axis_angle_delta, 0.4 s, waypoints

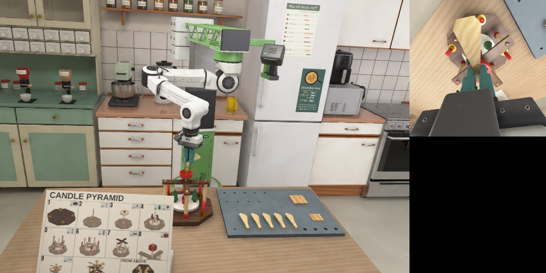R 617 -257 238, 0 0 -100, 66 75 0, 11. Base. Camera 1811 -603 834, -88 30 -36, 30 95 6

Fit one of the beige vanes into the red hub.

position: 0.0 0.0 -0.6; rotation: -0.72 0.24 0.66 0.1; gripper: 0.0
base: 0.0 0.0 0.0
